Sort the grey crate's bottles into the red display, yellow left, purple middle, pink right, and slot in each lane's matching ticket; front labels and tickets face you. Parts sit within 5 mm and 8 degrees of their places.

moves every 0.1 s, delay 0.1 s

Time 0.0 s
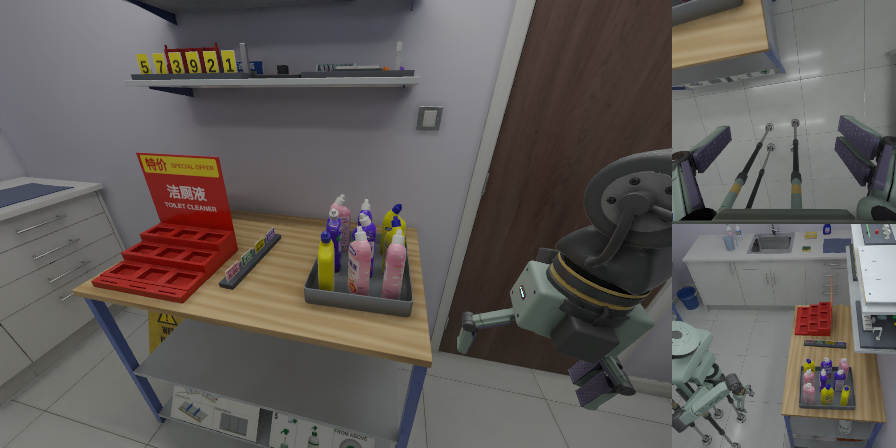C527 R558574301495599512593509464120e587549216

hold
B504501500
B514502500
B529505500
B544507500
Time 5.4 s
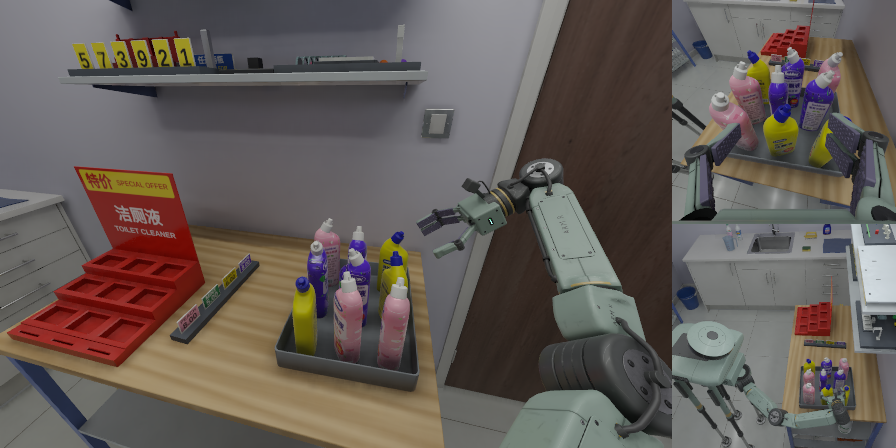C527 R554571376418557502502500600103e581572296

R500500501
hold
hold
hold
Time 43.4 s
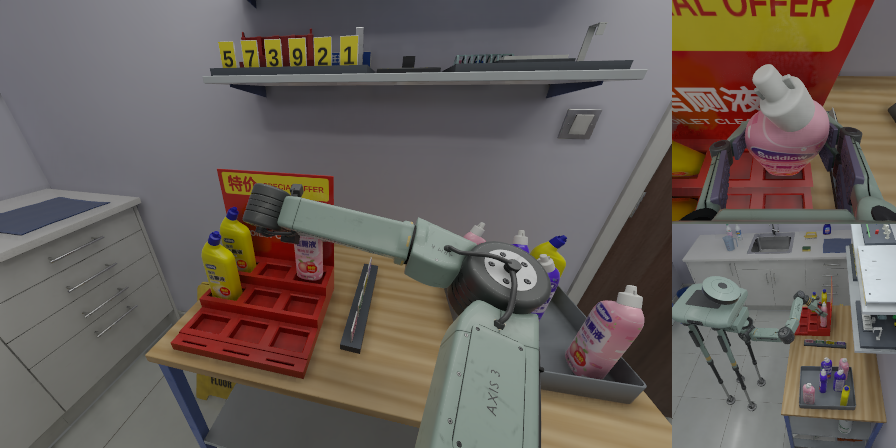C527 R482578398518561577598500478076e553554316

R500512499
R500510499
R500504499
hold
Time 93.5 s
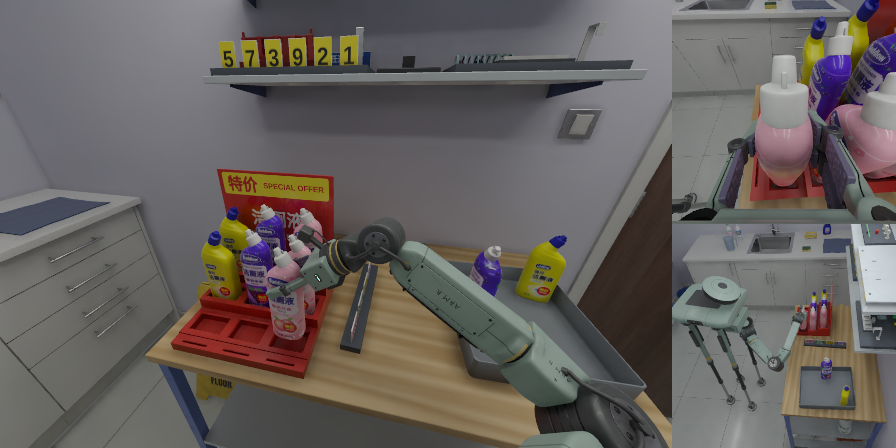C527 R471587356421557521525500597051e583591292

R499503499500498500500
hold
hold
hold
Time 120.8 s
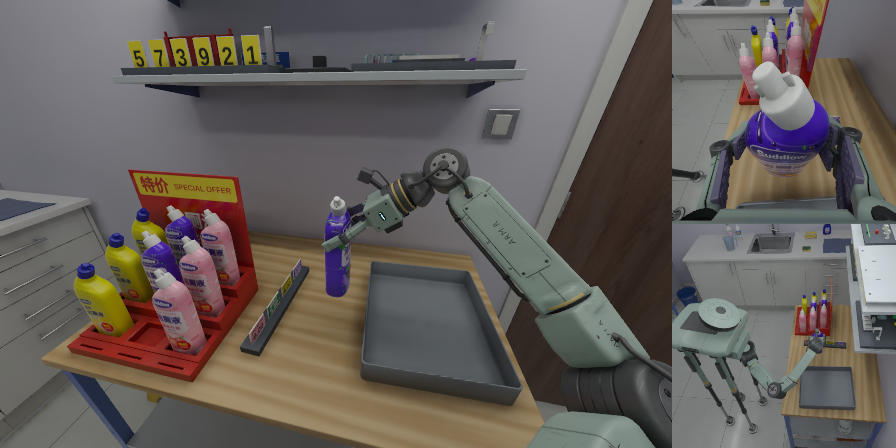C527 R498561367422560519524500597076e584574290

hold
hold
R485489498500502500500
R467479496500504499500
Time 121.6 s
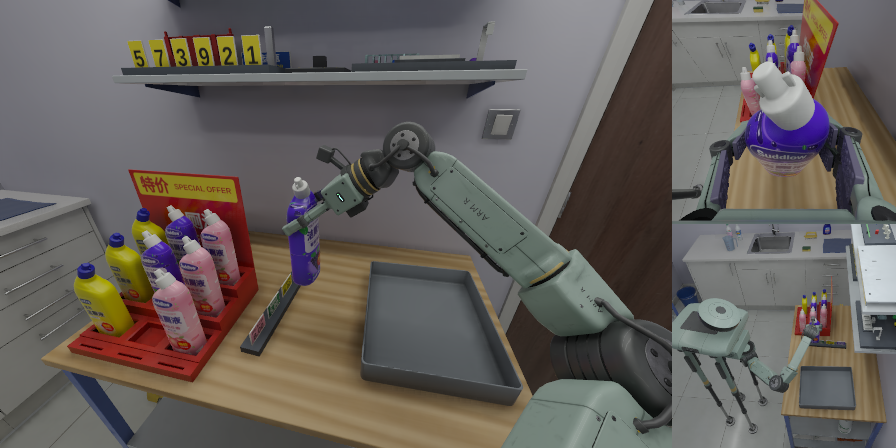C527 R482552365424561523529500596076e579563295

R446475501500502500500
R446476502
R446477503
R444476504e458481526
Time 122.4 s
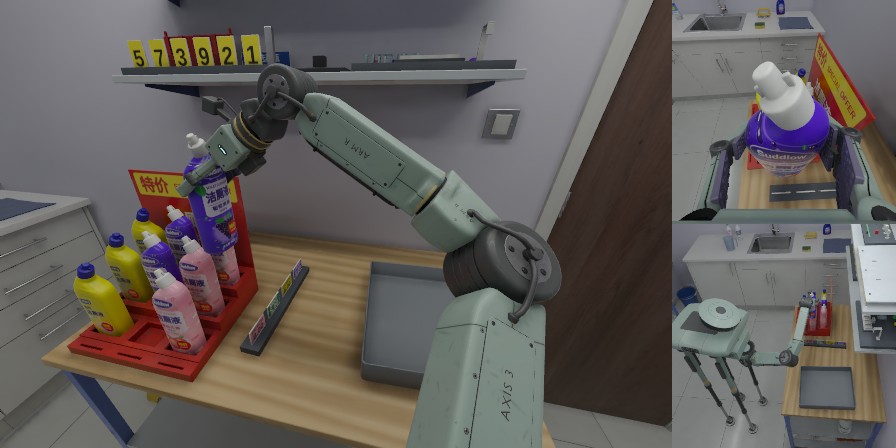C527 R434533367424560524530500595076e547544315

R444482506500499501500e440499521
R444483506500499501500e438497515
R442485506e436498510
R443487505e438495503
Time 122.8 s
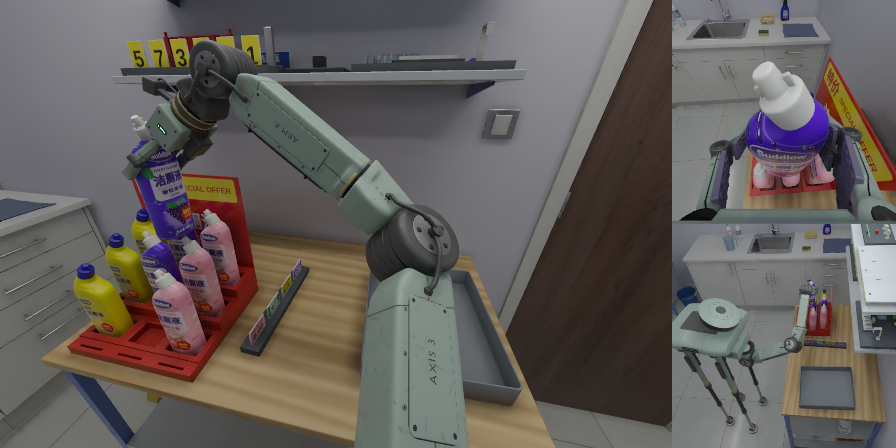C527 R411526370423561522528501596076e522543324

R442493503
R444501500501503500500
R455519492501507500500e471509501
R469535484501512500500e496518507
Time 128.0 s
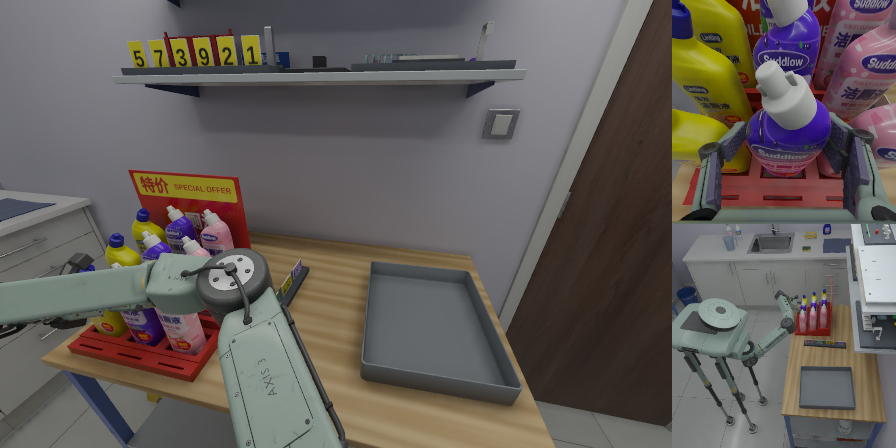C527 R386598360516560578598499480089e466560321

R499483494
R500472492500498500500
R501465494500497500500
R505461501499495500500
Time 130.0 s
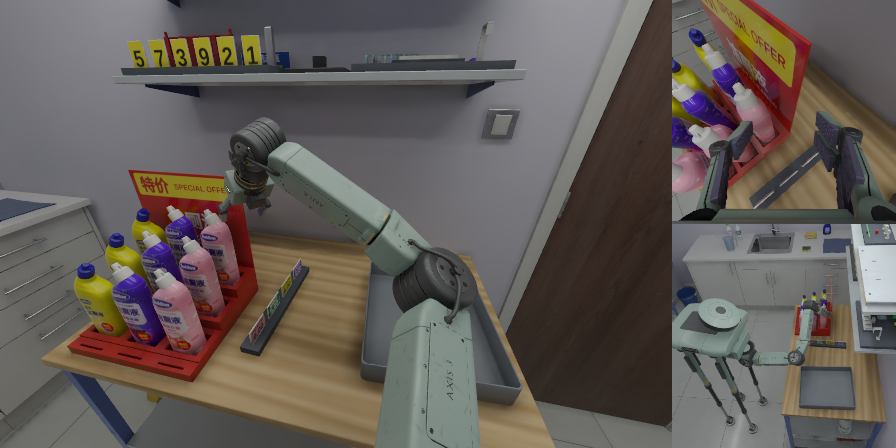C527 R445561394457574551576500565077e538562327

R541524530497482497500
R536532529497482497500e502523503
R530540527498483497500
R522546523498484496497
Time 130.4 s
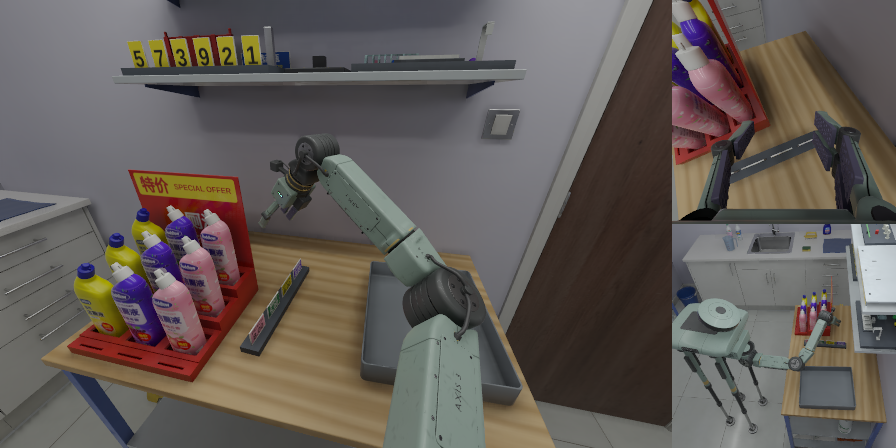C527 R461572406448578535557500582074e543571326

R520550522499484496500
R517550520499485497500
R516552519499486497500
R513547517499488497500
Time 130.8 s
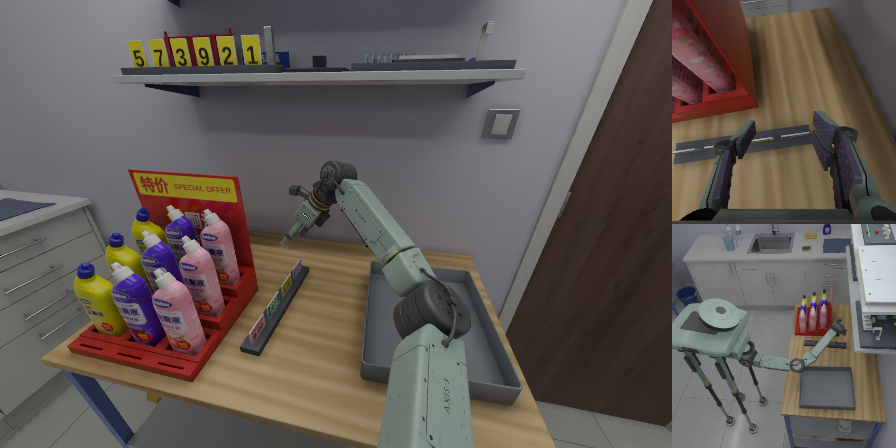C527 R469592415445581522537500593071e540580328

R511539514500490497500
R507524508500494498500
R503510503500497498500
R501502501
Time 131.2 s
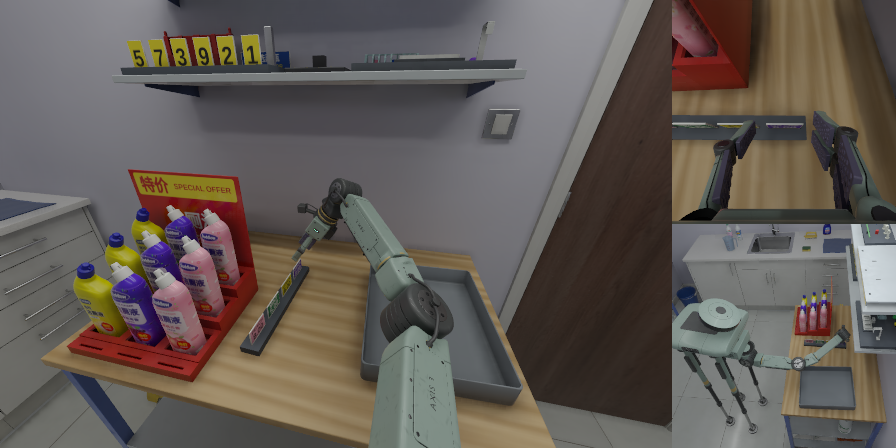C527 R473606419445583514525501597071e535583330

hold
hold
R498509501
R495519501500501500500
R493527501
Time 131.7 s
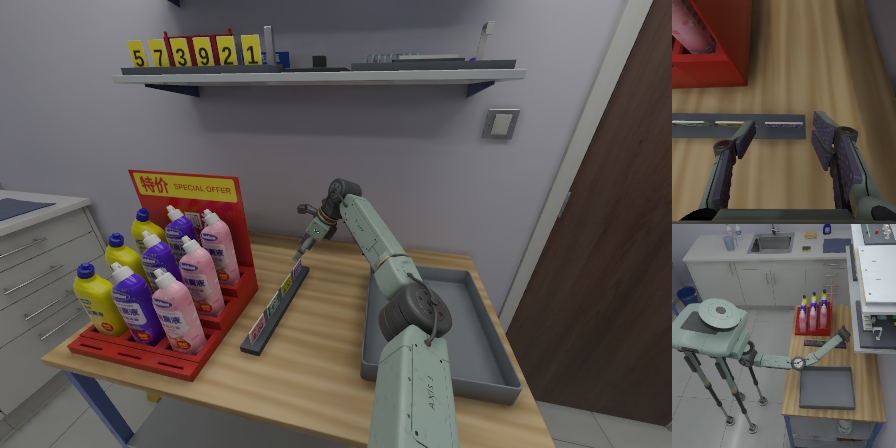C527 R473607420446583514525500597071e534584330

R493526502
R493524502
R494520502
R495516501
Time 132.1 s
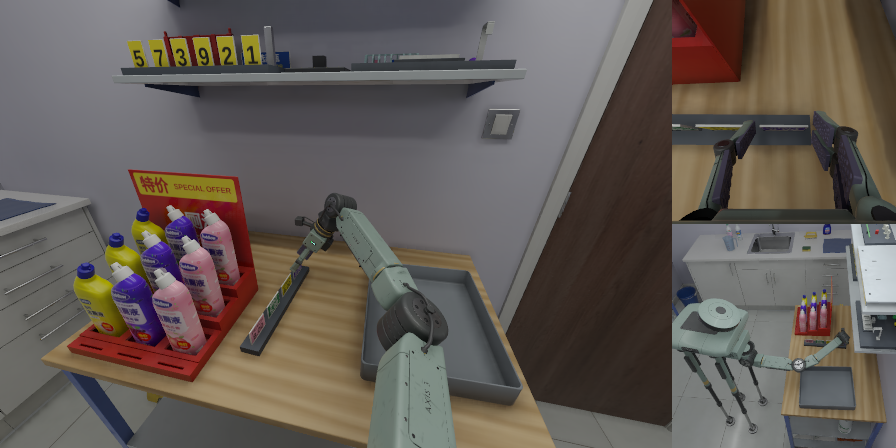C527 R470618420446583514526500597071e534589330

R496512501
R498506500
hold
R500500500
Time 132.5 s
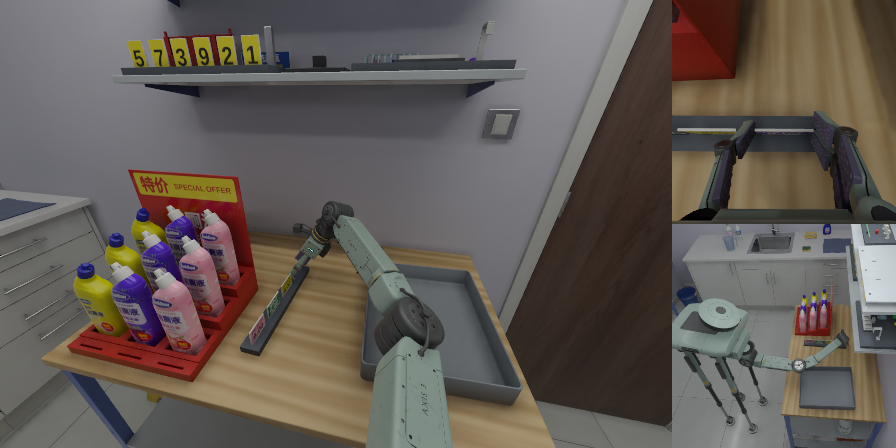C527 R468623421446583514526500597071e533592330

R500500500500500500484
hold
hold
hold
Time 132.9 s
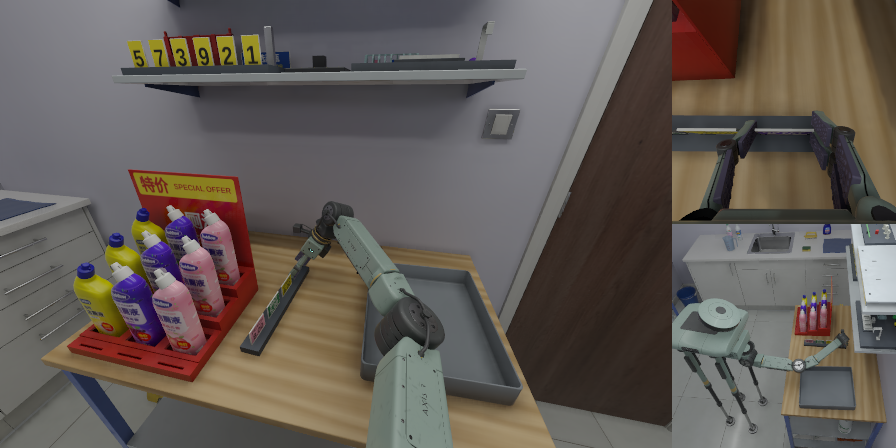C527 R468623421446583514526500597064e533592330

hold
hold
hold
R500500500500500500490
hold
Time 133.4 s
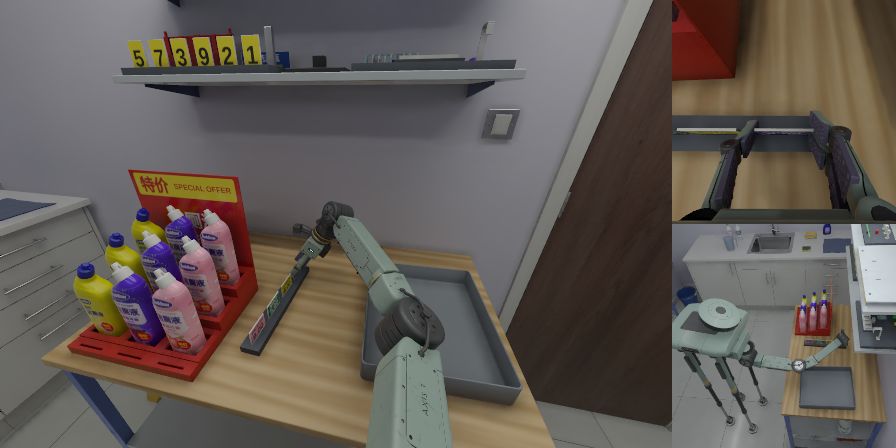C527 R468623421446583514526500597063e533592330

hold
hold
hold
R500492500
R500483500
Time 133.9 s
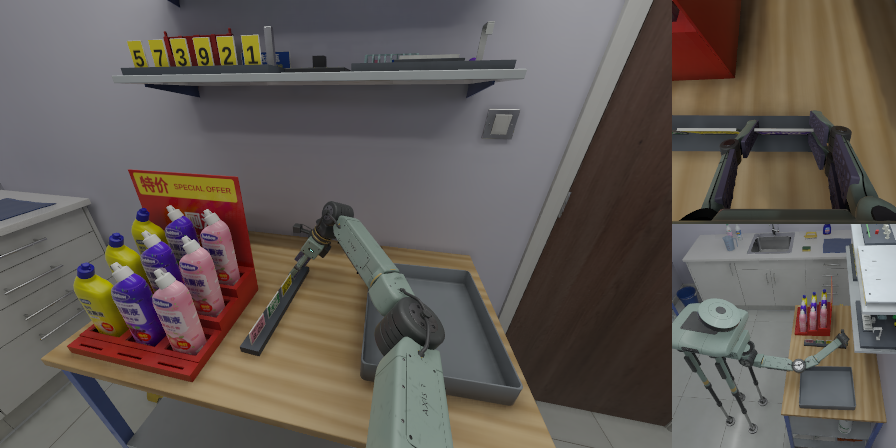C527 R468623421446583514526500597063e533592330

R501471498500501500500
R503463496500503500500
R507456491500507500500e513488496
R511455487500511500500e521489493
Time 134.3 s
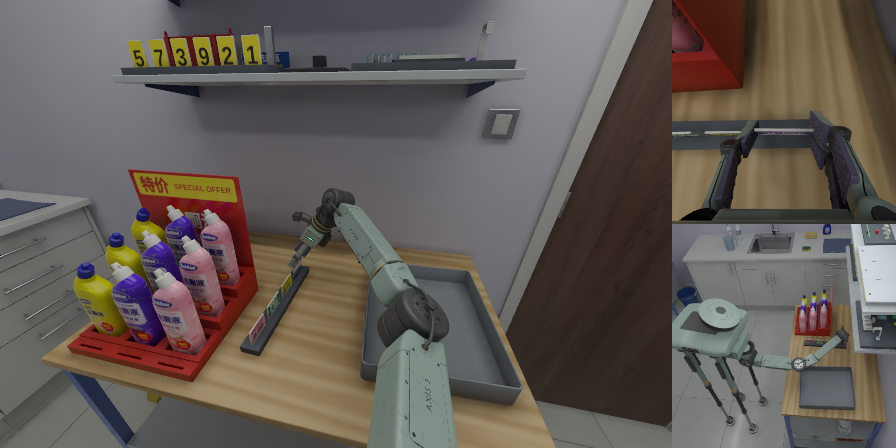C527 R469613420447583515528500596063e534587330

R513466485500515501500
R512479486500518501500
R510489488500519501500
R509492489500520500500
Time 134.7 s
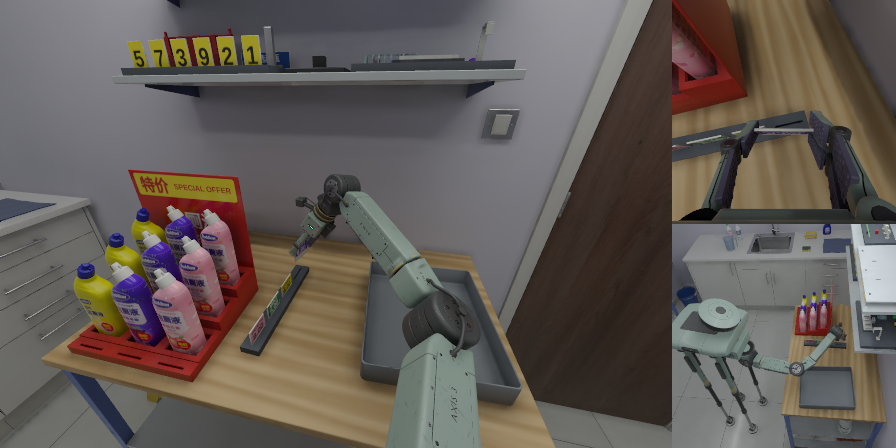C527 R474598415450583526546500589063e544584326

R510492489499520500500
R510491488499520500500
R511489487499520500500
R511487485500518500500
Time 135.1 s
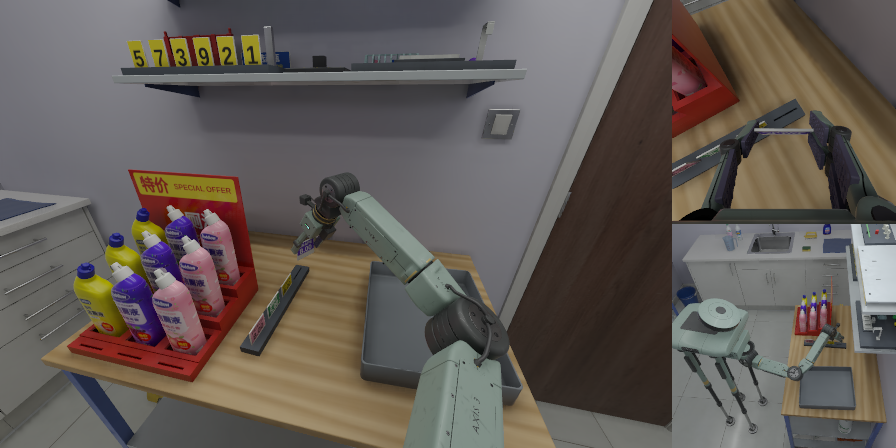C527 R478595410460583539570500571063e553583322

R513484485500515500500
R512483486500512500500
R507488491
hold
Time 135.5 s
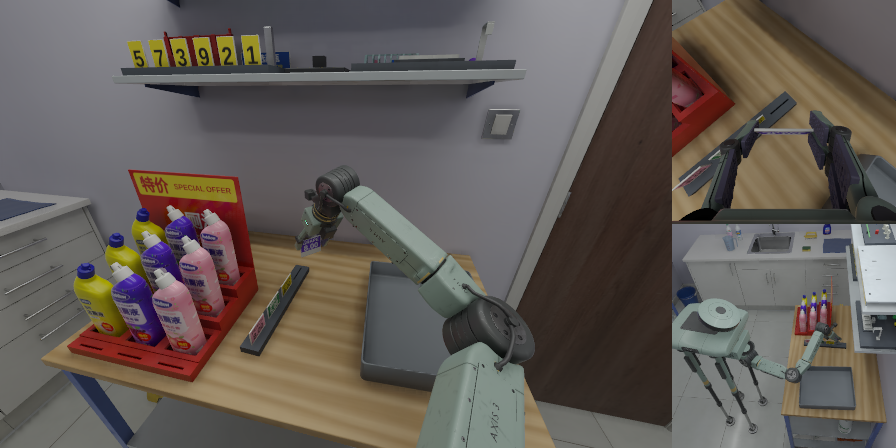C527 R483588403470583548585500553063e558580318

hold
hold
hold
hold
B496502500
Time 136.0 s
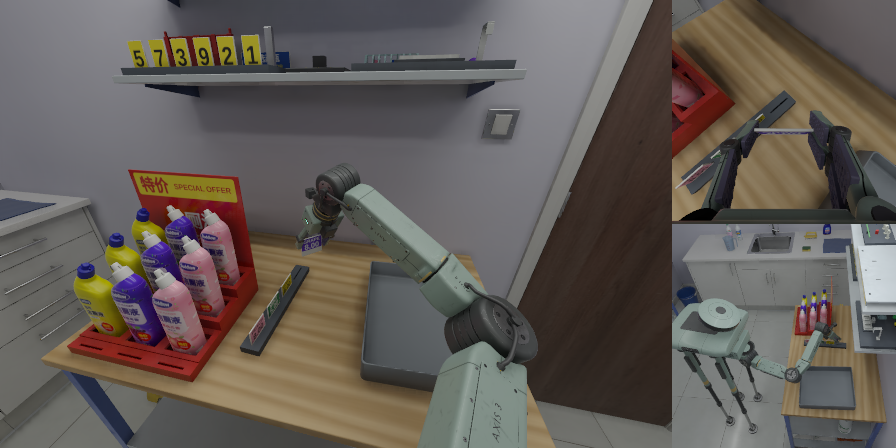C527 R483587403470583548585500553063e559579318

B486506500
B472512500
B458517500
B448521500
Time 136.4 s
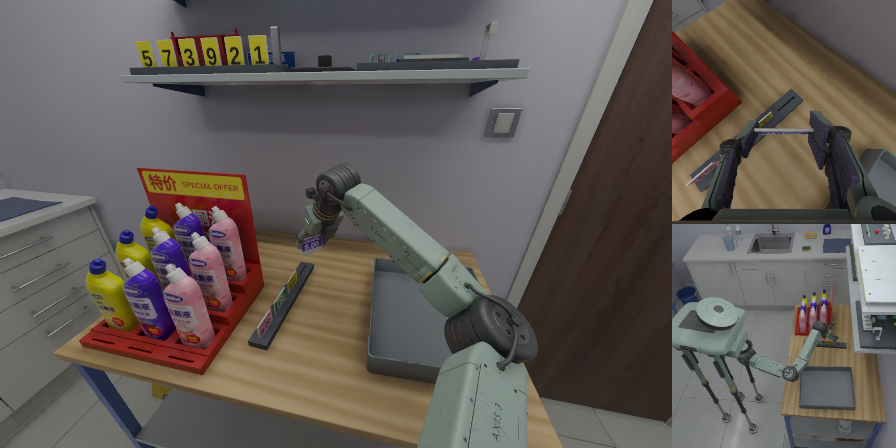C528 R483588403470583547585500553063e560579319

B445522500
R500499499500501500500 B449521500
B456518500
R501501501 B467513500
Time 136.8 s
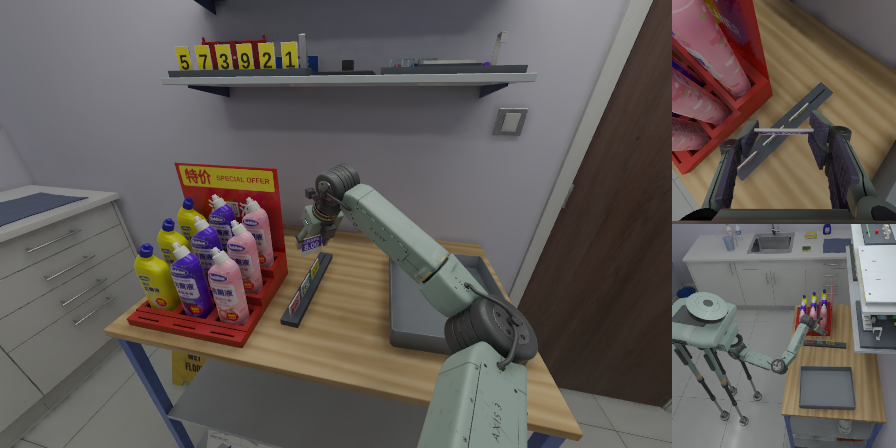C527 R483587403471583548585500552063e561579320

B483507500
hold
hold
hold
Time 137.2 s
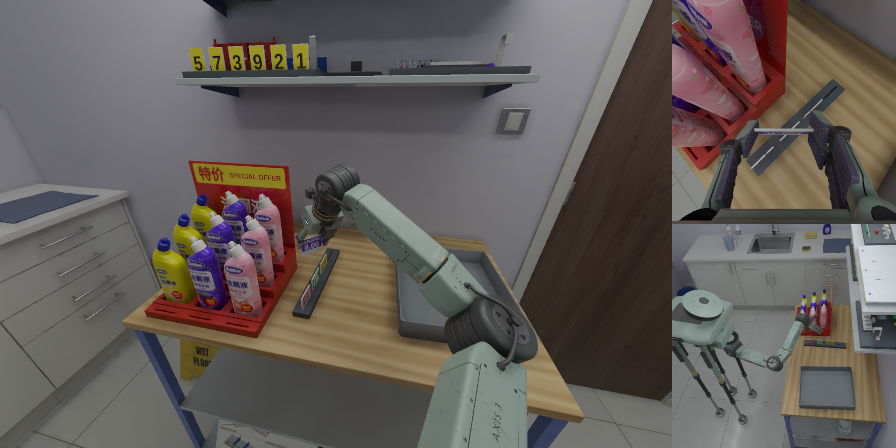C527 R483587403471583548585500552063e559579318

hold
hold
hold
hold
R499500498
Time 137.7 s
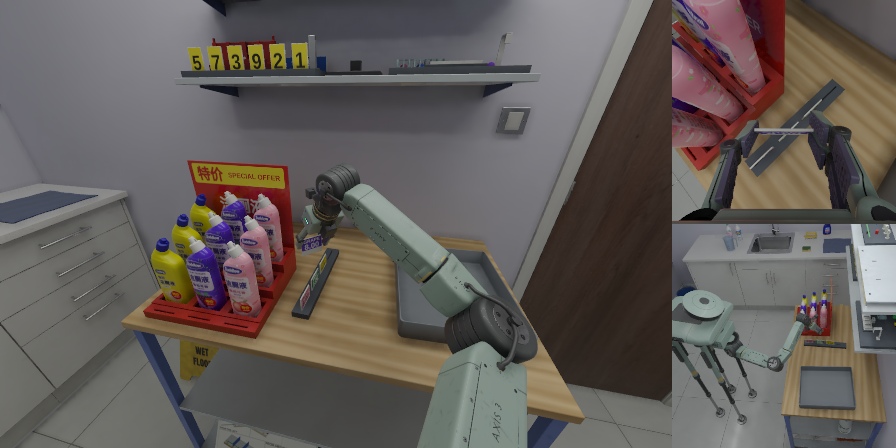C527 R483587403471583548585500552063e559579318

R496500486500501500500
R492502472500503500500
R486505459500507500500
R481509451499510500500
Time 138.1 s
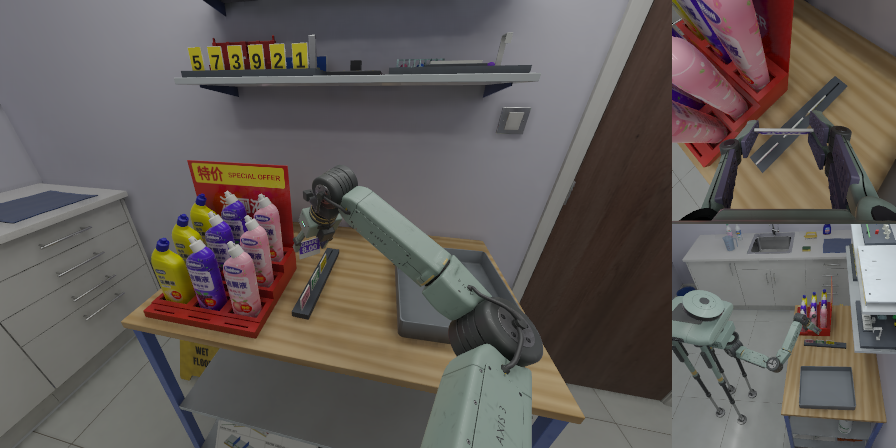C527 R482588397471583549586500551063e561579316

R477511449499512500500e503500498
R476513449499513500500e496497503
R471514450499513500500e488495509
R466514454499514500500
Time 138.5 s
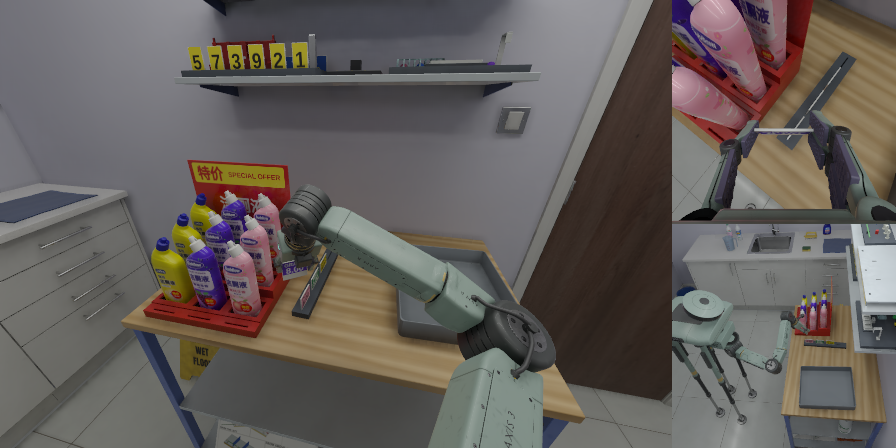C527 R473592377479582553593500536063e563579315

R460515463499516499500e465475521
R452514471499517500500e453465524
R447513484499516500500e443461523
R444512495499515500500e435466521
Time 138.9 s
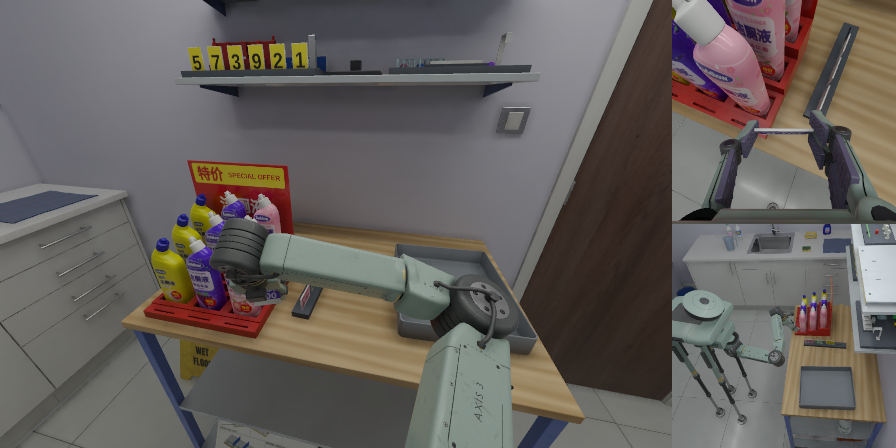C527 R457598361492583556599500515063e550570323

R443510506500513500500e432478518
R445509513500511501500
R447509517500510501500
R448510518500509501500
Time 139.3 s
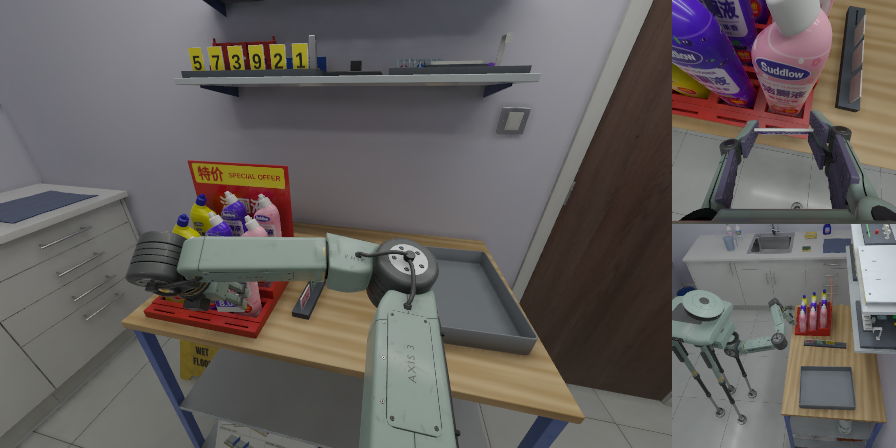C527 R434602362503583556600499495063e523560330

R450516518501508501500
R454523517501508500500
R467527513501506500500
R480526508501503501500
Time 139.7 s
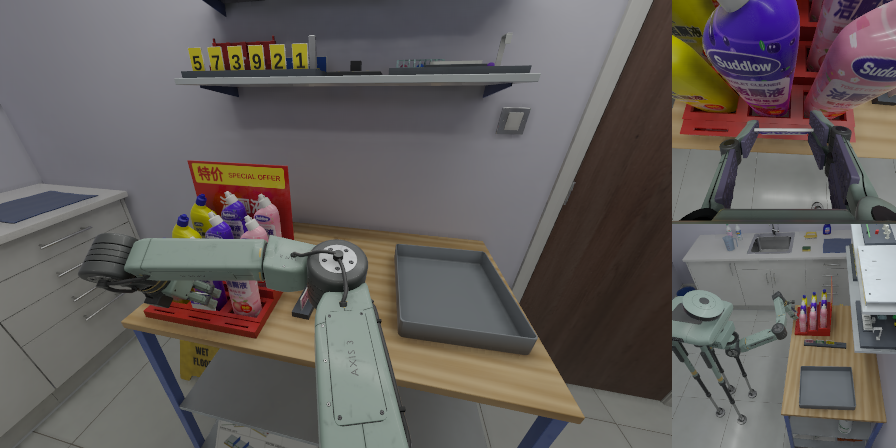C527 R414608369511583555598499482063e498563332

R491518505500501501500
hold
hold
hold
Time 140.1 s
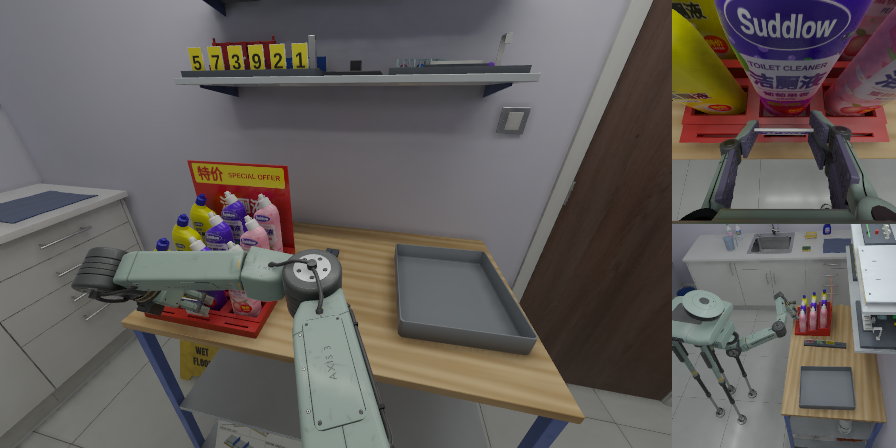C527 R408615371512583555598500479063e491567331

hold
hold
R501501500
hold
hold
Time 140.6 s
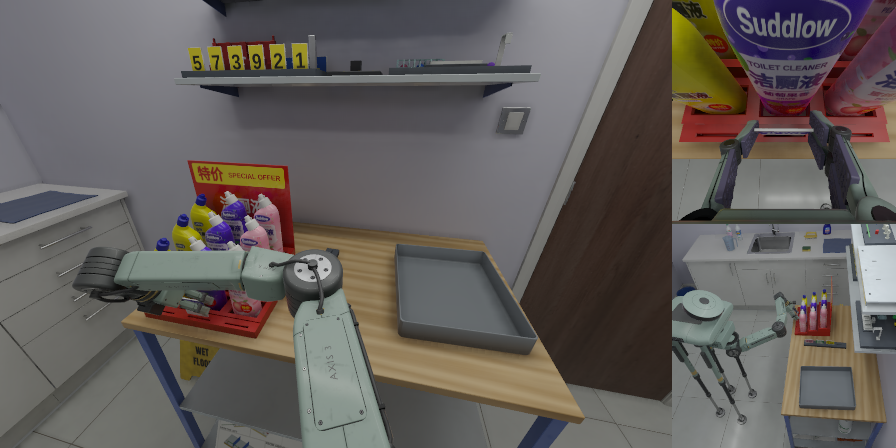C527 R409615371512583555598500479063e492567331

hold
R500502500
R500504500
R500506500
R500506500
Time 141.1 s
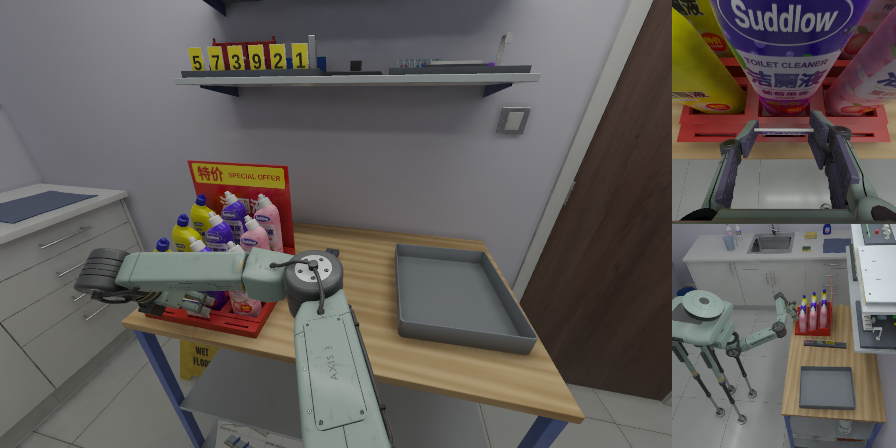C527 R409616371512583554598500479063e492567331

R500506500
R500506500
R500506500
R500506500
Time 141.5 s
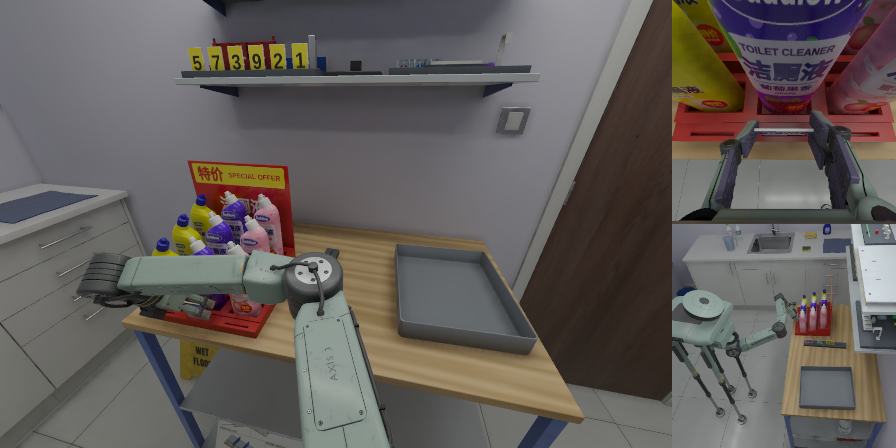C527 R409619371512583554598500479063e492568332

R500506500
R500506500
R500505500
hold
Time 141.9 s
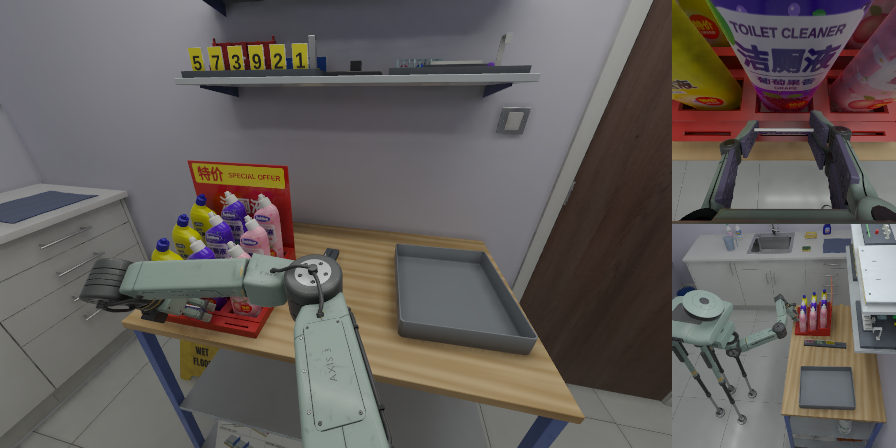C527 R409621371512583554598500479063e492570332

hold
R500502501500500500510
hold
hold
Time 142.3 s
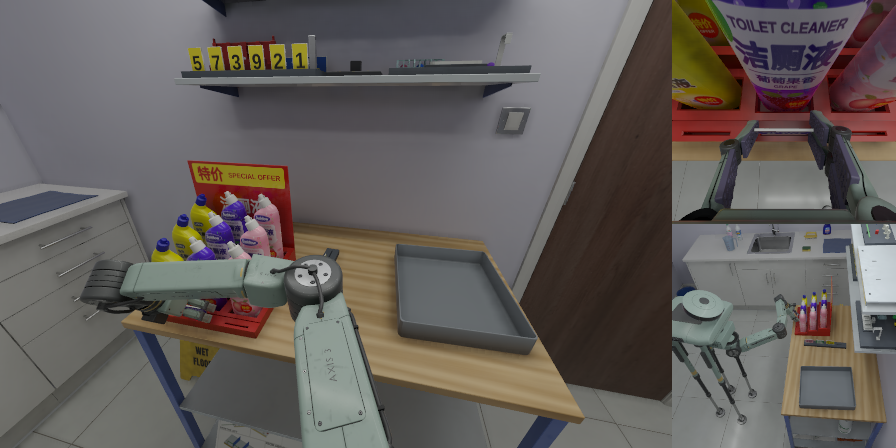C527 R409622371512583555598500479063e492570332

hold
R501496498
R501487495500499500500
R502475492500497500500
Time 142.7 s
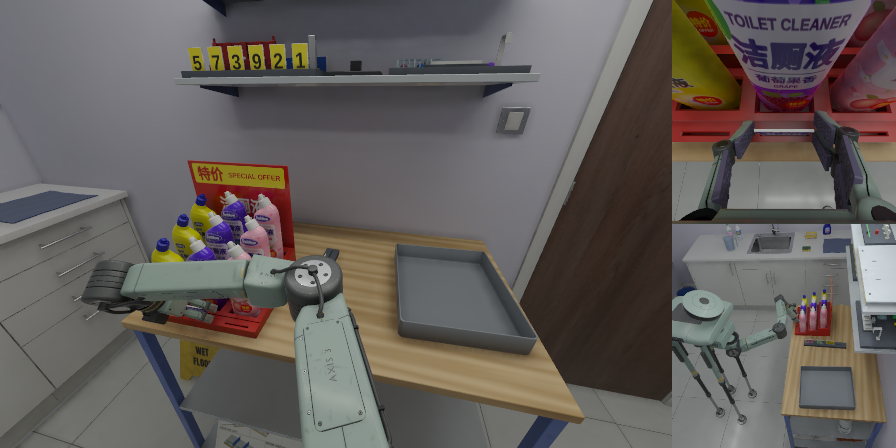C527 R409622371512583555598500479073e492570332

R506466489501495500500
R512461486502491500500
R519459483503486500500
R525460483504483499500
